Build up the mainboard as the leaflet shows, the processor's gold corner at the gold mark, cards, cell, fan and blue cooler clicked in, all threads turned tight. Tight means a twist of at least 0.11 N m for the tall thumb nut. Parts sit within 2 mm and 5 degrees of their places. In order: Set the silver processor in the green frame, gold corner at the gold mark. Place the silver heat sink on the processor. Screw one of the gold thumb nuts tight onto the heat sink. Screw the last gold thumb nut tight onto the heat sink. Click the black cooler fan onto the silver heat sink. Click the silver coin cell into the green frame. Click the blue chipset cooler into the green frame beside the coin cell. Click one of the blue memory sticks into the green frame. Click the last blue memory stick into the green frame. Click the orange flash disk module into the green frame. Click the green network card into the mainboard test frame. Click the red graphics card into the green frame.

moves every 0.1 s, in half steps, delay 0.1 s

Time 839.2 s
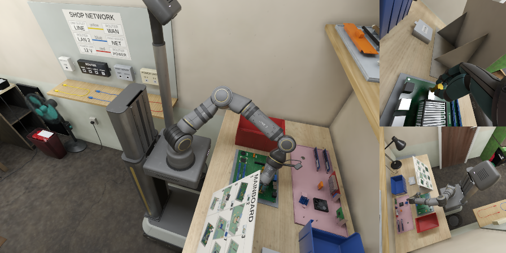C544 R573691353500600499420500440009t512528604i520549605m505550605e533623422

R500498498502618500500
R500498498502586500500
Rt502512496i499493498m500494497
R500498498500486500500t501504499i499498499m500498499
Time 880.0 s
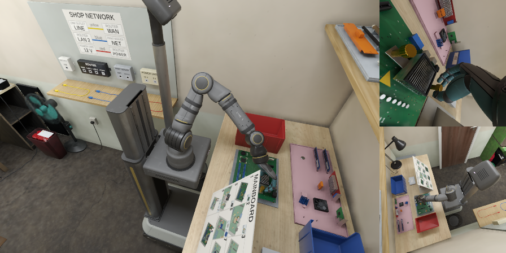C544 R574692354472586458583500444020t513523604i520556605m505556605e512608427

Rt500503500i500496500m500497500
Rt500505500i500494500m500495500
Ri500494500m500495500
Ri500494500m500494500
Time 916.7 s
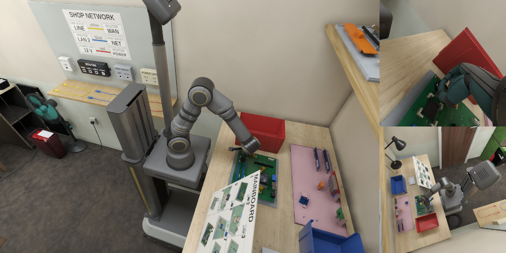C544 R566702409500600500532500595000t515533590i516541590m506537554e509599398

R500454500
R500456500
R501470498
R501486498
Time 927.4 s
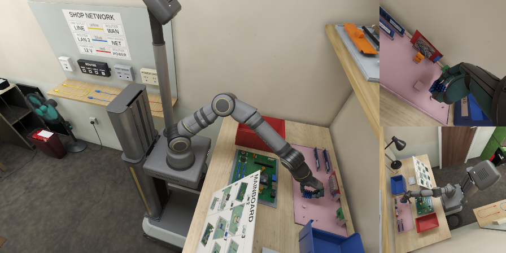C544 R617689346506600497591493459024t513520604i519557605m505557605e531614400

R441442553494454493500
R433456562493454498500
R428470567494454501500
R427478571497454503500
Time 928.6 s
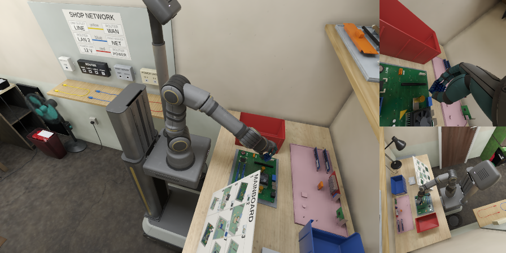C544 R579673383515599497587489547024t513520604i519557605m505557605e485594395

R438540558498454507500
R448548550498456509500
R465554535498456511500
R479556524499456513500
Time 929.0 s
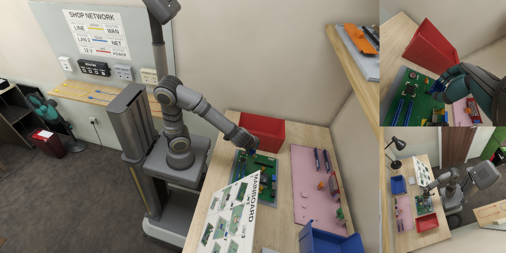C544 R566680394512599499570492571024t513520604i519557605m505557605e481594394

R491554513497456513500
R495548505497458513500
R498538500499462513500
R500530500500466510500
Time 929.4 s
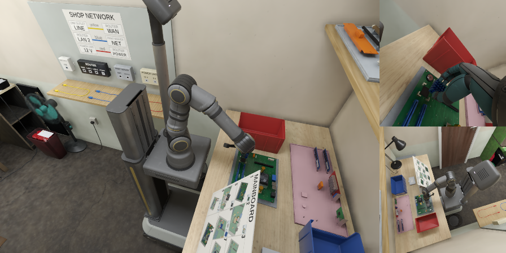C544 R563690398505600499548498588024t513520604i519557605m505557605e494595396

R500522500499478506500
R501514498
R500510498
R500506498
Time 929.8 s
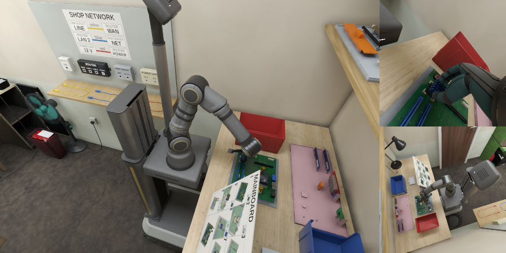C544 R563694398500600499534500594024t513520604i519557605m505557605e503597398

R500506498
hold
hold
R502502500
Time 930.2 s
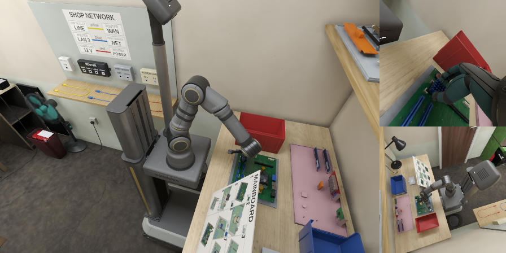C544 R563696398500600499534501594024t513520604i519557605m505557605e504597398

hold
hold
hold
R498504500
R498508500
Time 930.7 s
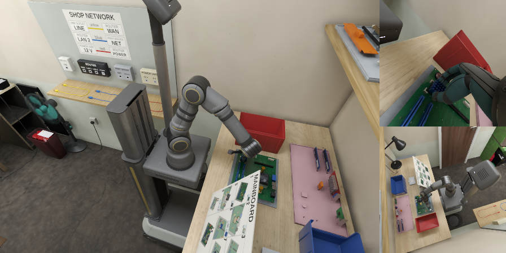C544 R563696398500600499534501594024t513520604i519557605m505557605e504597398

R500512500
R500510500
R500510500
R500510500
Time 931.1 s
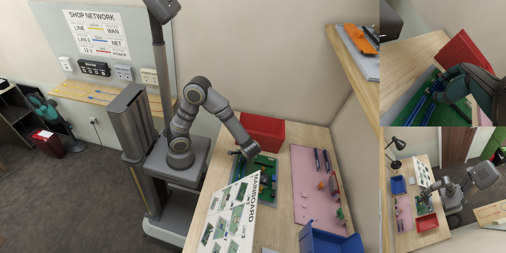C544 R563698398500600499534501594024t513520604i519557605m505557605e505598398

R501510498
R501508498
hold
R501508498500500502500
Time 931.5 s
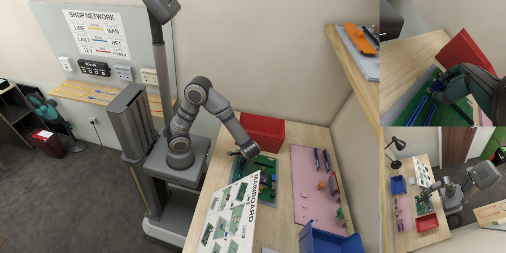C544 R563699398500600499534500594024t513520604i519557605m505557605e506598398

Rt501526490m500489496e510504508
hold
hold
hold
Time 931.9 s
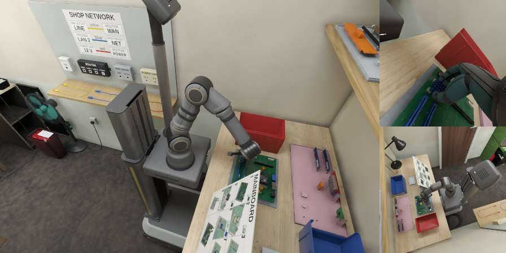C544 R563699398500600500534500594024t513520604i519557605m505557605e507598399

R500512498500500500500t502530488i499484495m499486495
R500516498t503533486i499483494m499485494
R500522498i498482494
R501528498t504534485m500484493
R501532498m500484494
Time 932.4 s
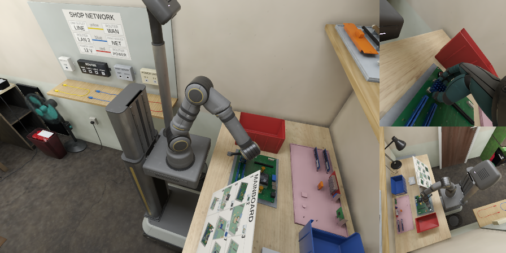C544 R563699398500600500534500594024t513521604i520557605m505557604e507598399

R501536498
hold
R501536498
R504502499500500500500
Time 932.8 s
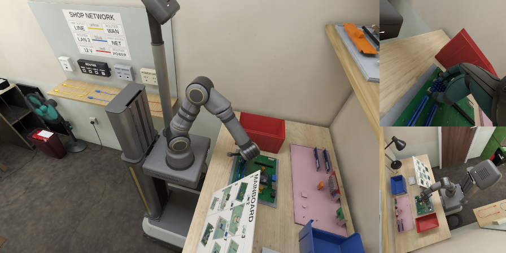C544 R563700398501600501534499594024t513520604i520556604m505556604e509599399

hold
hold
hold
R504504499
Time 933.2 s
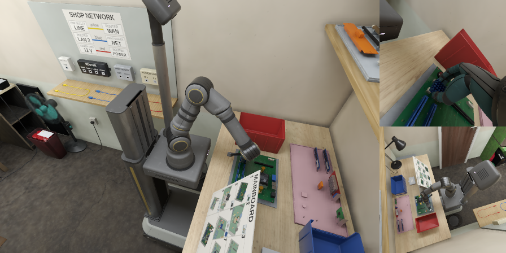C544 R563699398501600501534498594024t513520604i520556605m505556604e507599399

hold
R504500499
R504498499
R504496499
hold
R504496499
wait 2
R504500499
R504502499t502527490i498487496m499488495
R504502499t500510498i499496499m500496499
Rt500499500i500501500m500501500
Rt500499500i500501500m500501500
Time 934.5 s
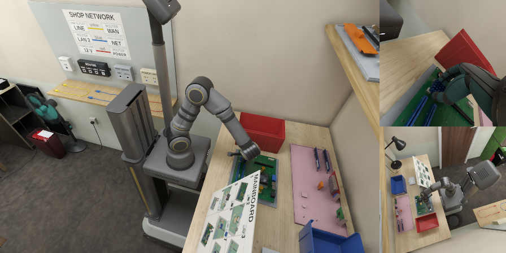C544 R563699398501600501534499594025t513519604i520556605m505556605e507598399

Rt500499500i500502500m500502500
Rt500499500i500502500m500502500
Rt500495500i500506500m500506500
Rt499495500
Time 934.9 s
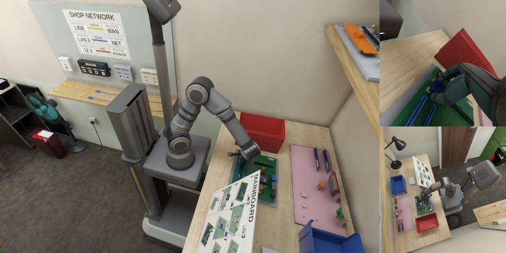C544 R563699398501600501534499594030t514516604i520559605m505559605e508599399

Rt499497500i500504500m500504500
Rt499500500
Rt500505500i500497500m500498500
R506488499500506500500t500510500i500491500m500492500
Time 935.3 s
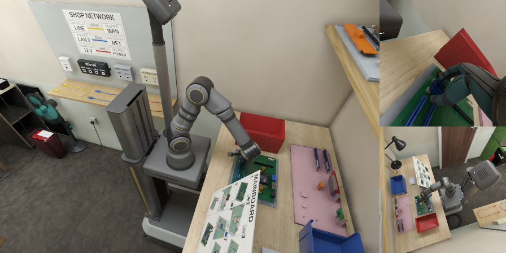C544 R563699398501600501534499594039t513513604i520564605m506564605e508599399

R514476499502512500500t500513500i500489500m500489500
R538474497507522496500t500504500i500499500m500499500
R563482497511532493500t501516496i499498499m500498498
R589490495513540493500t501522494i499492498m499492497
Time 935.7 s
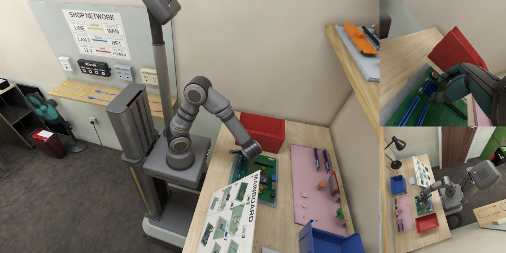C544 R568696398502600503543496590024t513520605i520556605m506557605e506598399

R603494493515542492500i499491498
R611494491517542492500t499493502i501501501m500502502
R614496493517542492500t499490503i501504501m501504502
R613496491517542496500t500505499i500496499m500497499e558534509
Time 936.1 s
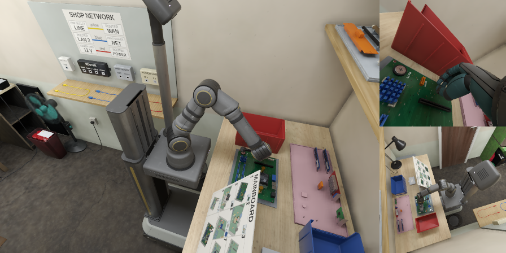C544 R587694398508599511564486575008t513532602i519552605m505553604e514602399

R614496493518542498500t500497502i500499501m500499501
R615496492518542498500t500505499i500498500m500497500
R614496493518542498500t499493502i500503501m500501501
R614496493518542498500i500502500
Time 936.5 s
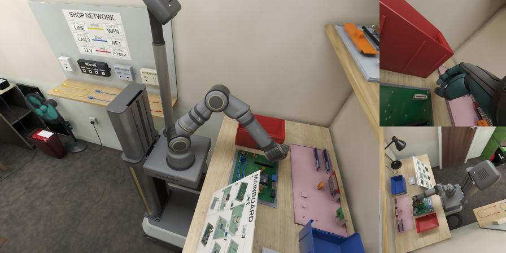C544 R608694397513597519582478554006t513532603i520550605m505551605e525608401

R614496493518542498500
R614496493517542496500
R611496491517542496500
R612496493517542496500
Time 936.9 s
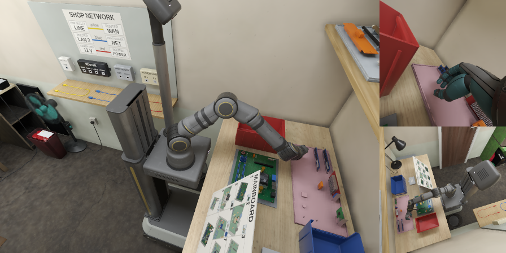C544 R629693396520595526592473528013t512527604i520552605m505552605e533617401

R609496492516542496500
R605496493516542498500e542570510
R599496492515544501500
R587498495515544503500
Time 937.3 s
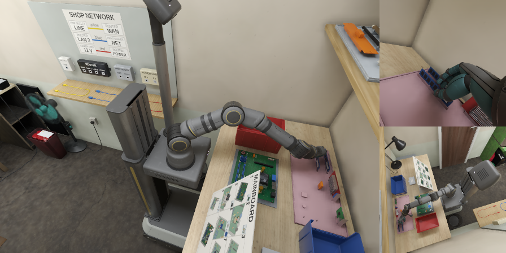C544 R649693395527591530596471500013t512527604i520552605m505552605e541628401

R577498496513544503500
R563500497511544503500
R551504498509542502500
R532512503506530501500
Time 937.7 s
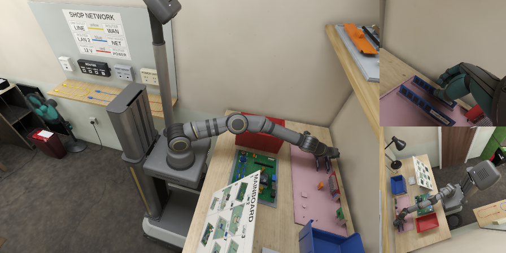C544 R663693394533590529593476471013t512527604i520552605m505552605e547643403

R513518503
R502514500
R500506498500502500500
hold
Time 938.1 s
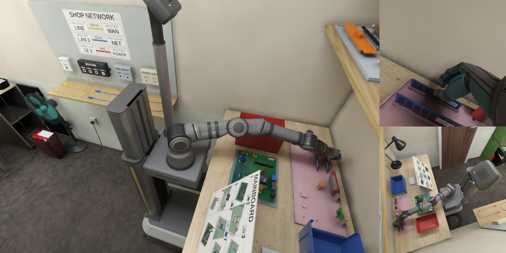C544 R666695395535589527589476462013t512527604i520552605m505552605e549651403

hold
hold
R497506497500500498500
R497514497
R497516497
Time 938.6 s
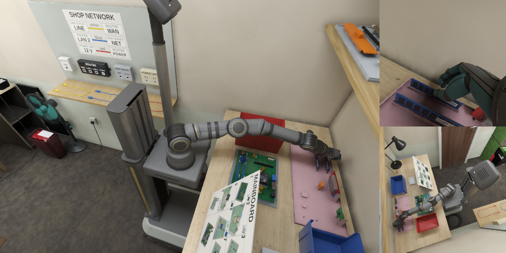C544 R666696395535590527589476461013t512527604i520552605m505552605e549651404

R498514499
R498512499
hold
R500504498
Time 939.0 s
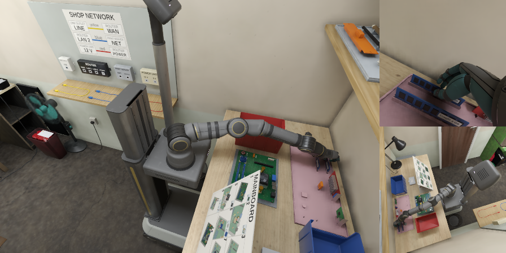C544 R666699395536589527589476461013t512527604i520552605m505552605e549651404

hold
Rt500506500i500496500m500496500
hold
Rt500506500i500496500m500496500
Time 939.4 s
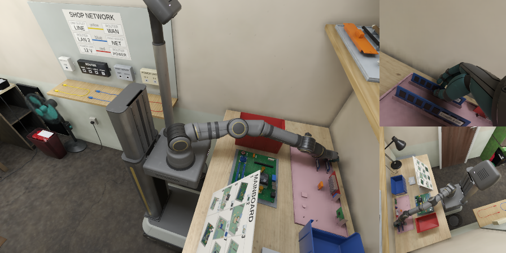C544 R666699395536589527589476461013t512527605i520552605m505551605e549652404

Rt500505500i500496500m500496500
Rt500500499i500496500m500496500
Rt500499499i500495500m501500500
Rt501502499
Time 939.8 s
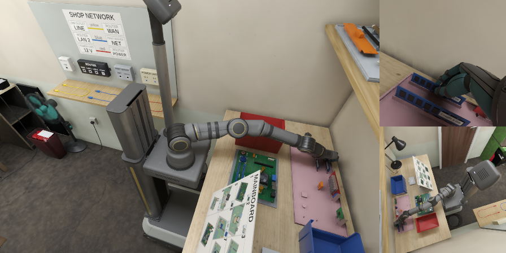C544 R666699395536589527589476461002t512532605i520547605m505546605e549652404

Rt502520493i498494497m499493496
Rt505536481i496486492m498484491
Rt507543470i495480488m498480487
R500490498t507541471i494480488m498480487
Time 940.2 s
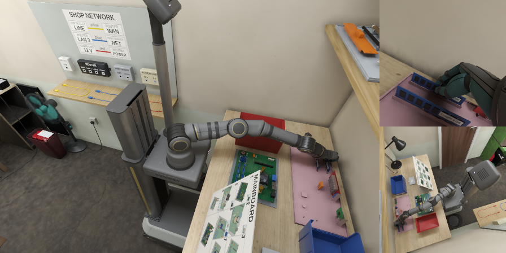C544 R666699395536589527589476461000t513534604i521545605m505545605e549652404

R498474500500502498500
R486454501499502494500i494480488
R465442509498502490500m498479486
R441438520500500490500e456378540
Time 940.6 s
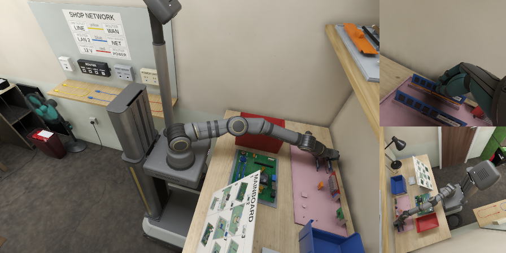C544 R665695395537589526588474461000t512536604i520545605m505546605e548648406

R421436530499500494500e438370532
R409436532e428378524
R407436533
R415442531499500502500
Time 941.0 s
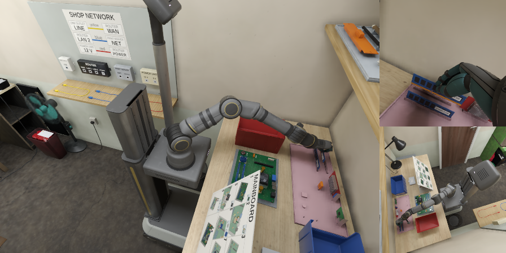C544 R653684399542587525587470460000t512536604i520545605m505545605e538625411

R426448524499500504500
R439456519498500509500
R450462516498500511500
R465472510498502511500
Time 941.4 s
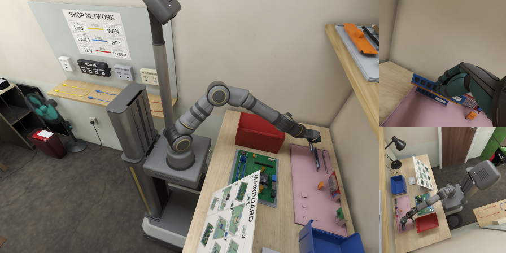C544 R639674405540588524587471461000t512536604i520545605m505545605e525611414

hold
hold
R501500496500500502500
hold
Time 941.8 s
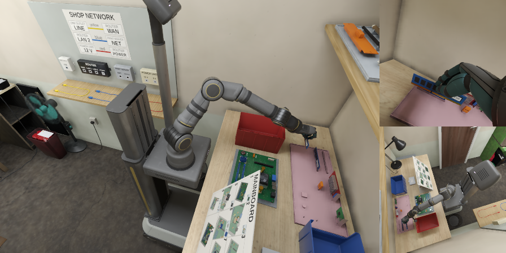C544 R634670406536590523588475460000t512536604i520545605m505545605e521609418

R500498498
hold
B499497500
B494489500
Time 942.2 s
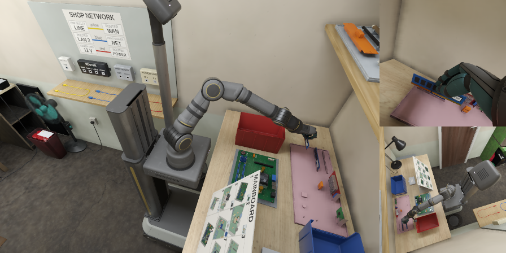C544 R634670406536590524588476460000t512536604i520545605m505545605e521609418

B488478500
B483467500
B478457500
B474450499
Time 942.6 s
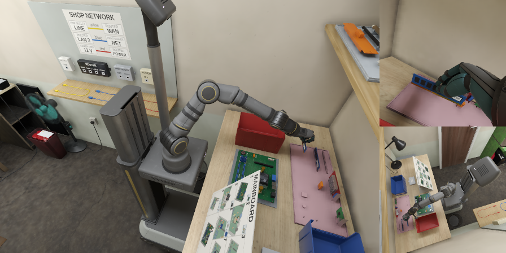C544 R627670400536590524588476460000t512536604i520545605m505545605e514609412

B471445499
B470443499
Rt508539472i495479488m498479485 B470443500
B472446500
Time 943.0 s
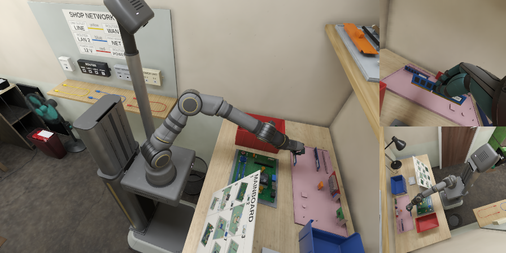C544 R609670381536590524588476460000t512536604i520545605m505545605e496609394

B475452500
B480460500
B485470500
B490481500
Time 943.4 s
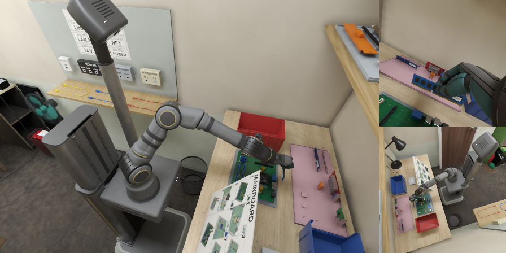C544 R592670365536590524588476460000t512535604i519545605m505545605e479609378

hold
hold
hold
hold
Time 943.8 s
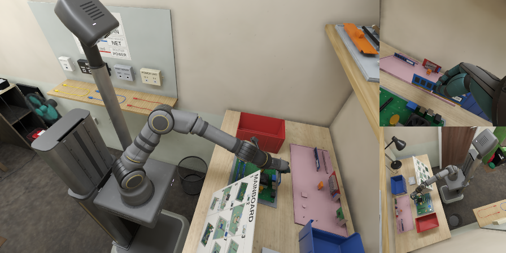C544 R588670361536590524588476460000t512535604i519545605m505545605e475609374

hold
hold
R498500499
R486506503
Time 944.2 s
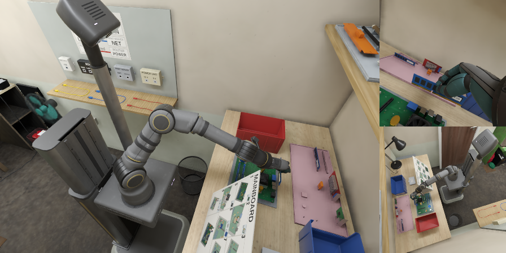C544 R588670362536590524588476460000t512535604i519545605m505545605e475609374

R471514509
R453524518
R441532521498502500500
R440532523499502502500e468466436
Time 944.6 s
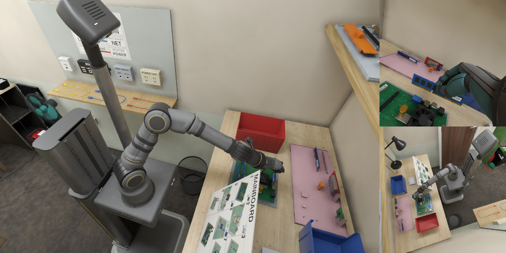C544 R582674364536590524588475460000t512535604i519545605m505545605e472606372

R443528520e472472435
R449522519
R450522523
R445528526500500500500
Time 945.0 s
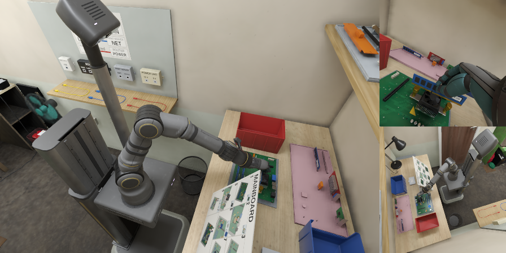C544 R572679368535591522588476459000t512535604i519545605m505545605e467601361

R438534525498500500500
R442536523
R451532518
R468528512
